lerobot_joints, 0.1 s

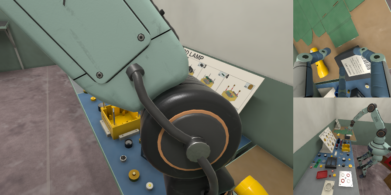R joints 47 27 103 -9 22 -146, 356 -461 139, 14 -39 -91, -29 86 -42, 66, tips 0 -41 146, 35 21 147, -35 21 147. Torso joints 255. Base. Camera 220 -425 459, 57 62 -53, 75 -65 5
{"j1.pos": 47.0, "j2.pos": 27.2, "j3.pos": 102.7, "j4.pos": -9.4, "j5.pos": 21.7, "j6.pos": -146.2, "grip.pos": 47, "thumb_x.pos": 0.0, "thumb_y.pos": -41.5, "thumb_z.pos": 146.4, "index_x.pos": 35.4, "index_y.pos": 20.6, "index_z.pos": 146.6, "middle_x.pos": -35.4, "middle_y.pos": 20.6, "middle_z.pos": 146.6, "t1.pos": 254.7, "forward.pos": 0.0, "left.pos": 0.0, "turn_left.pos": 0.0}

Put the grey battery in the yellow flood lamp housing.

{"j1.pos": 46.9, "j2.pos": 27.2, "j3.pos": 102.8, "j4.pos": -9.7, "j5.pos": 21.7, "j6.pos": -145.9, "grip.pos": 47, "thumb_x.pos": 0.0, "thumb_y.pos": -42.1, "thumb_z.pos": 146.8, "index_x.pos": 35.8, "index_y.pos": 21.2, "index_z.pos": 146.9, "middle_x.pos": -35.8, "middle_y.pos": 21.2, "middle_z.pos": 146.9, "t1.pos": 254.8, "forward.pos": 10.2, "left.pos": 16.4, "turn_left.pos": -0.5}
